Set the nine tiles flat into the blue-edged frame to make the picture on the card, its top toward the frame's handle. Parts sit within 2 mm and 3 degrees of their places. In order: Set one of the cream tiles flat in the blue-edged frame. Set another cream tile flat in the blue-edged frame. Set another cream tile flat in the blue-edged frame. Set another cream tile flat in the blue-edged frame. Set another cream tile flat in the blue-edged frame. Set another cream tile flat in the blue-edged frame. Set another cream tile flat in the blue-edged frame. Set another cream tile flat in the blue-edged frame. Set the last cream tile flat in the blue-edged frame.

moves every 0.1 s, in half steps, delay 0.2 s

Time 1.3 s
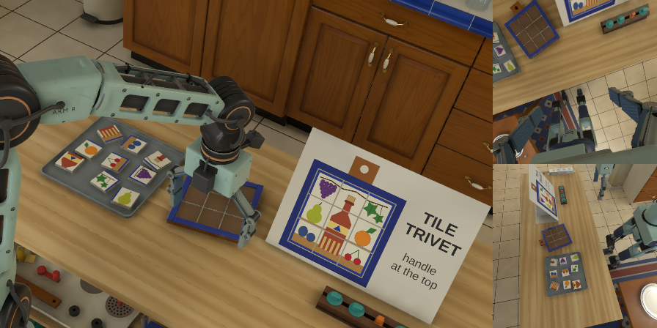C544 R516728443500600500584500445138e444631400

hold
B501502500
B504509500
B508517500
B512524499
B515528499
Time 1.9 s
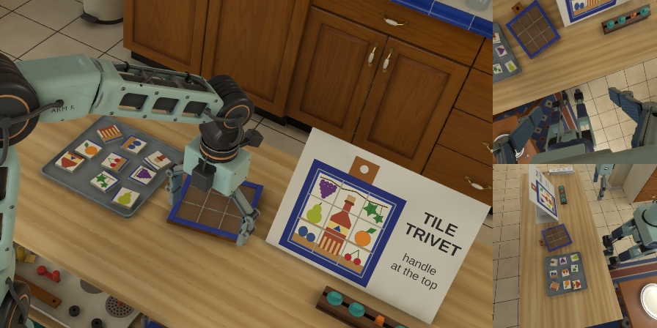C544 R515727445500600501584500445138e444631402

B516531499
B515530500
B513526500
B510521500
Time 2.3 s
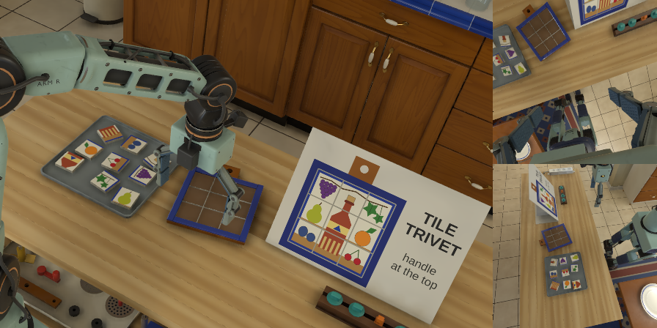C544 R508728457500600500584500445138e437631413

B506513500
hold
hold
R501500498500500500460 B500500500
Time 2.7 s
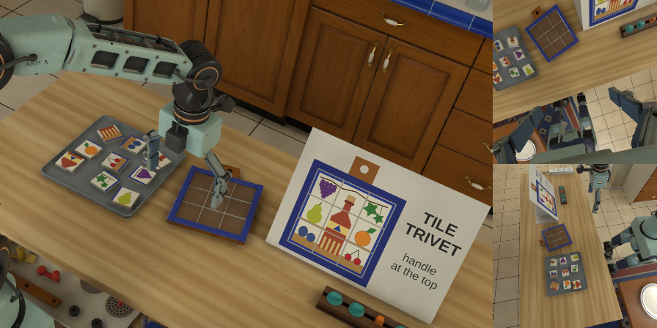C544 R504728465501600500584500445138e432631422

R496504507500500500460
R490508518500500500460
R480518533500500500460
R468528550500500500460
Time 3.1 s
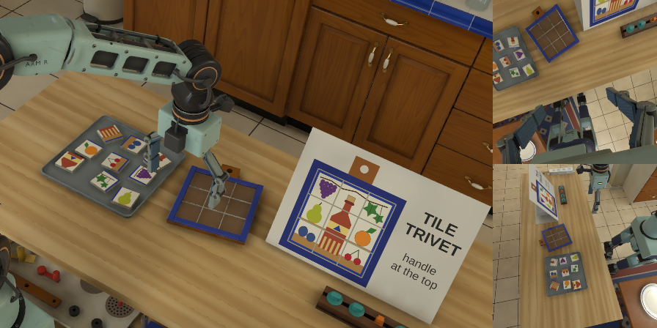C544 R503728466501600500584500445125e432631422

R454538571500498500460
R445546585500498500468
R443550591
R440552594500498500500
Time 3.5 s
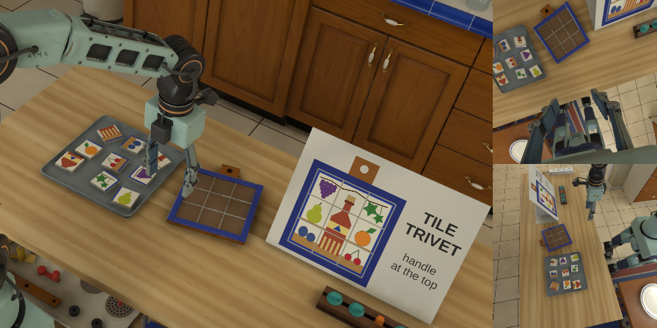C544 R495735478500600500584500446068e431632427

R440552594
R443552592503498499500
R443554592e480530565
R440554594502498501500e478536571
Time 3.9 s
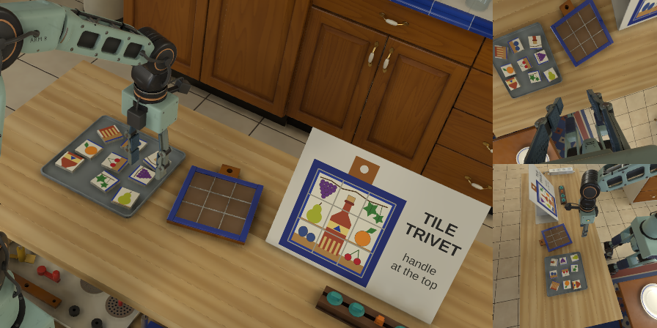C544 R482746498500600499585499447058e429636440

R440554594502498501500
R440556594
R440558594503498499500
R442560594
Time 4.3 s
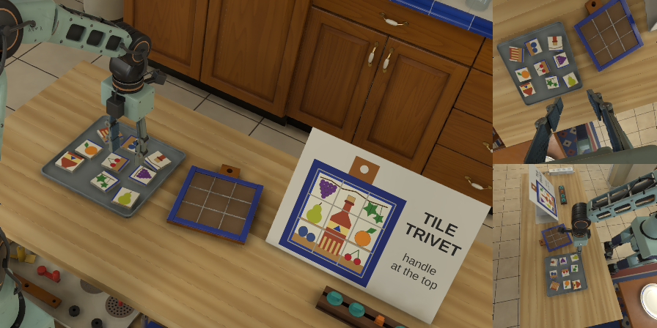C544 R469758518500600499585499448058e424644455

R442560594502498501500
R443560592502498501500
R443562592e479574561
R444564589e479578556
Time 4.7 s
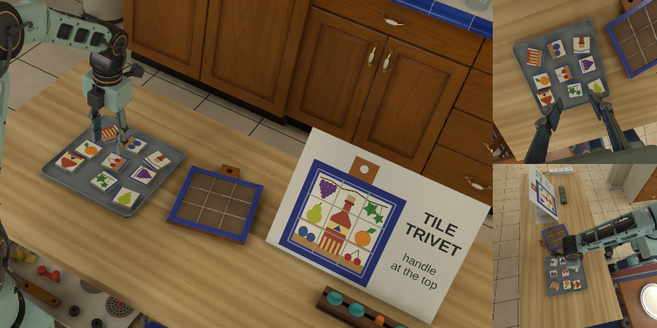C544 R456771539500600499586499449058e421656470

R450560578502498501500e486574548
R464550562
R477534541504498499500
R488522521
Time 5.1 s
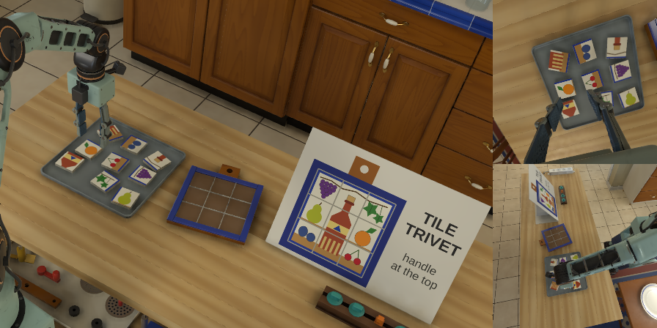C544 R445784556500600499586499450058e417673483

R497510509
R501506504
R501502503
hold
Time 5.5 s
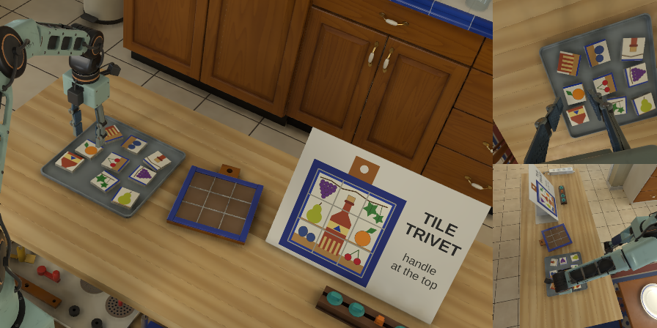C544 R442789560501600500587499450058e416680486

hold
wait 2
R501510498
R501520496
R501528496
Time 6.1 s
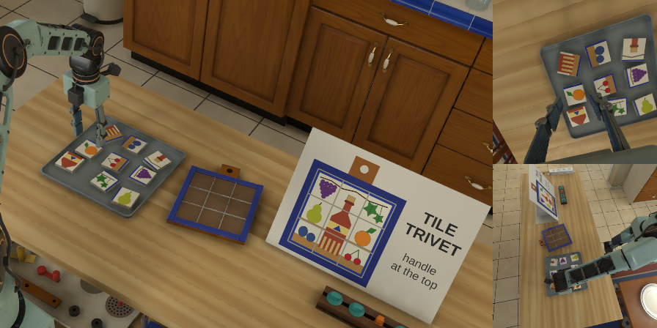C544 R442789561501600501587500450058e416680486

R501528498
R500526500
R500522500
R500512500
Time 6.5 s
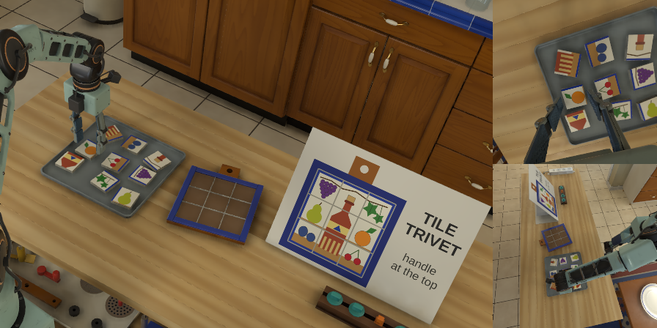C544 R442795560501600500587500450058e416682487

R500506500
hold
R500502500500500500489
hold
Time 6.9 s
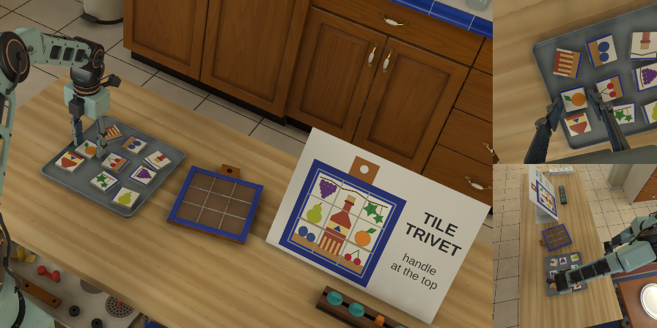C544 R442797560501600501587500450058e417684488

hold
hold
hold
R500500500500500500496
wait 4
R500484500
R502468501
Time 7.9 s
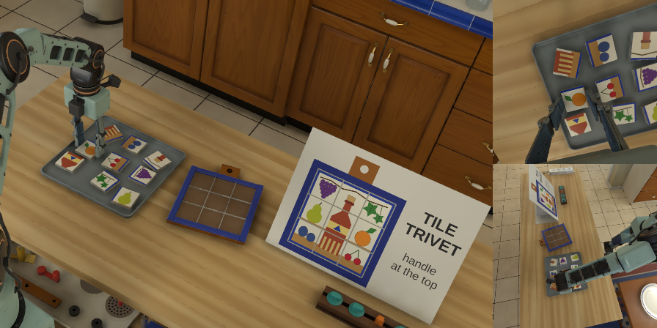C544 R442797560501600501587500450051e417684488

R508456496500502500500
R520456492500508500500
R542460483500516500500
R566468474499526502500
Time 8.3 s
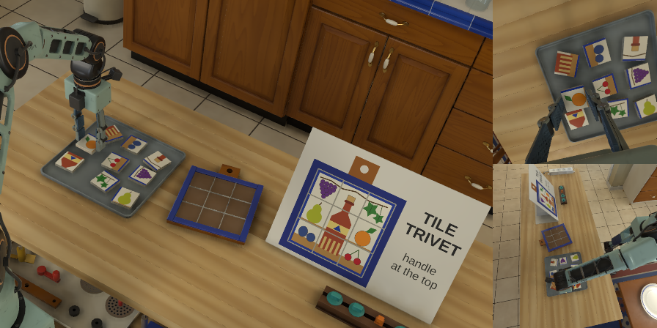C544 R443790560501600501586500449051e417680487

R591480462499536502500
R608492457498542499500e537492496
R618498452498544499500e541498497
R618500452500544500500e547502497
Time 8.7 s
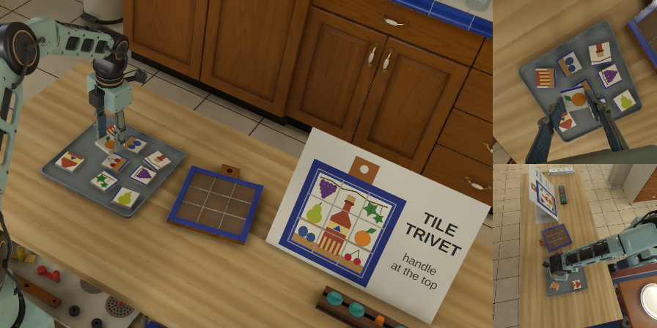C544 R459785553500600501573500432051e422675484

R618500452501546498500
R619498450499546497500
R616500451500546500500
R621500451501546498500
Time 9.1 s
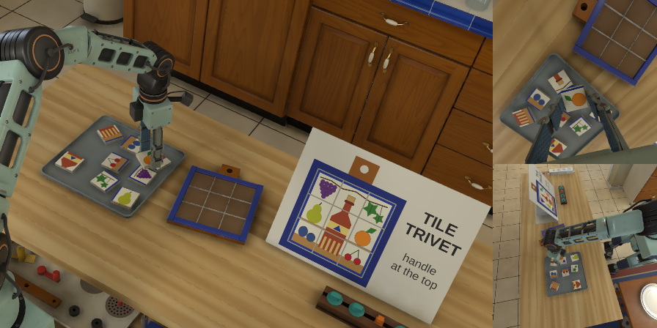C544 R485784543500600500545500411051e433675483

R621500451501546498500
R618500452501546498500
R616504453500544500500e568538492
R616506453501544498500e570544492
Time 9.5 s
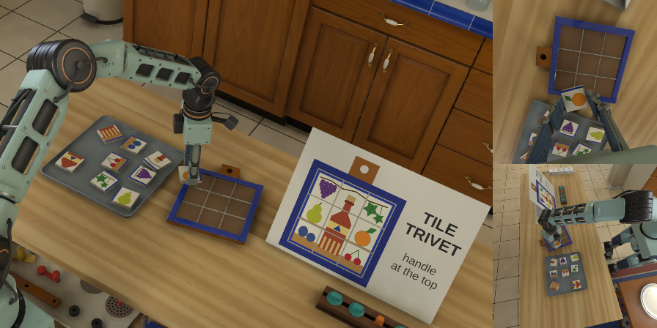C544 R511784532500600500512500401051e447679482

R598512460501538498500
R576516469501528498500
R550516479501518498500
R529514489501512498500
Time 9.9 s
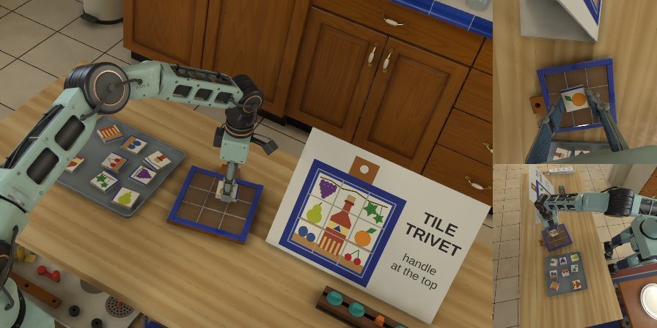C544 R534786523500600499482499402051e462688480

R512510496
R503506499
R500504500
hold
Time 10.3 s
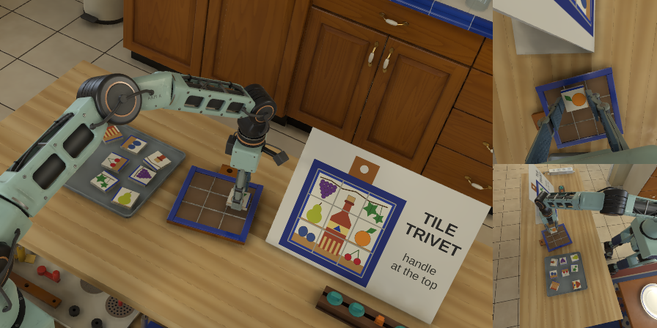C544 R540789521501600499475500403051e467692479

hold
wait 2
R500506494499502502500
R502512488
R503516491
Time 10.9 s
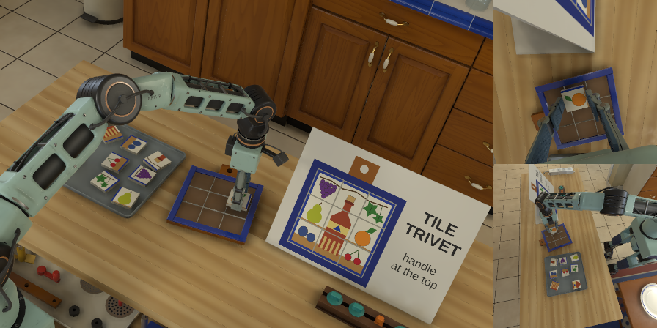C544 R539790521501600499475500403051e467692479

R501516496
R500516500
R500514500
R500510500
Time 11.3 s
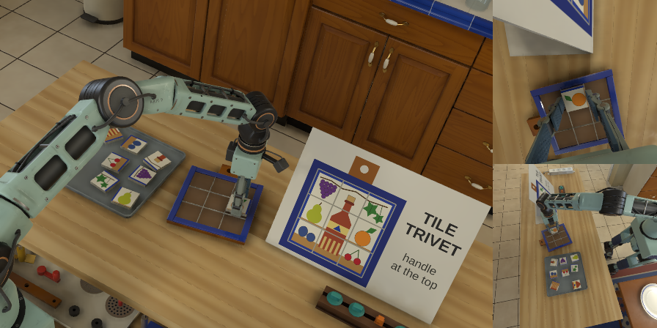C544 R540793519500600499474499403051e468694479

R500504500500500500510
R500502500500500500506
hold
hold
